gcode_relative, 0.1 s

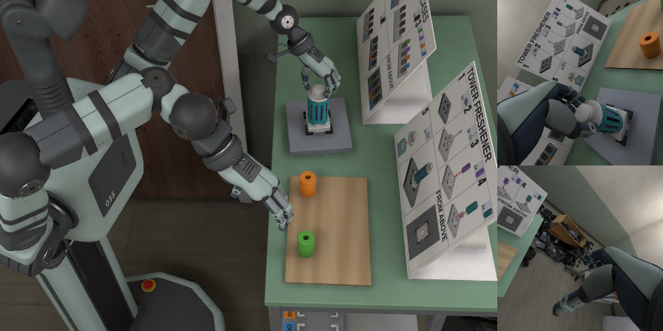R 472 -58 1289, 0 0 -100, 99 -15 0, 81, tips 13 -10 103, 18 89 104, 3 90 105, -11 90 102. L 399 496 1009, -1 -1 -100, -99 13 1, 42, tips 13 -12 105, 18 -67 106, 3 -67 105, -11 -67 102. Base. Camera 733 -627 2165, -28 57 -78, 93 36 -7

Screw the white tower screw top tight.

T2 G91 G1 X0.1 Y0.6 Z-0.2 A0.2 B0.0 C12.3 S42.9
